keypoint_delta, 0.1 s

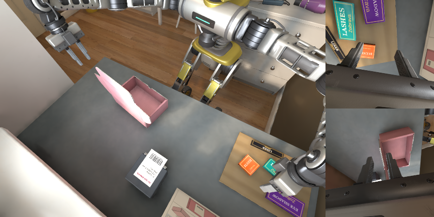R -339 440 486, 23 96 -16, 66 -4 75, 29. L 326 577 52, -5 100 -5, -82 -7 -56, 70. Base. Camera 1459, -4 87 49, 100 5 0

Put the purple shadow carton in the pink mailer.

R500500500 L541526462518505494498498518
